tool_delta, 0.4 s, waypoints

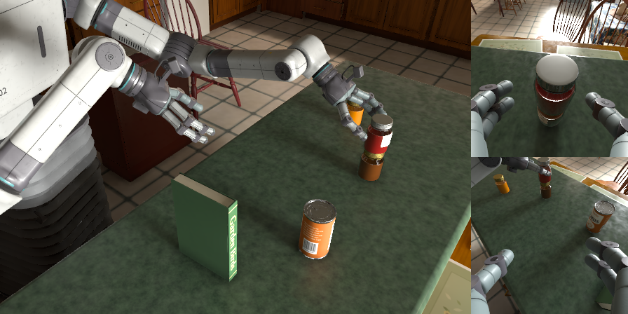R -72 472 736, 75 64 16, 21 0 -98, 91, tips 0 -55 146, 12 53 147, -12 53 147. L 330 564 860, 68 57 -47, -57 0 -82, 91, tips 0 55 145, 12 -53 146, -12 -53 146. Camera 709, 0 61 79, 100 0 0

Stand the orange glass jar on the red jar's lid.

R500499500500500500501t500499500i500500500m500500500 L445417396512499491501t500500500i500500500m500500500
